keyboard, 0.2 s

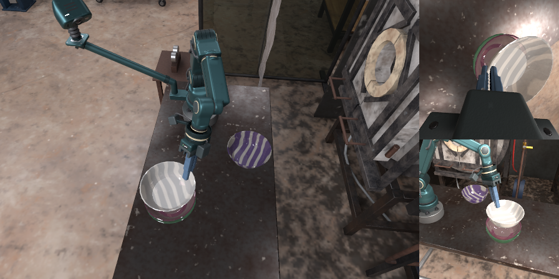R -57 698 387, -21 93 -29, -63 -36 -69, 3. Camera 1480, 1 80 59, 100 -1 0

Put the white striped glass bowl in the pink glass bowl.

> a1 f18 x3
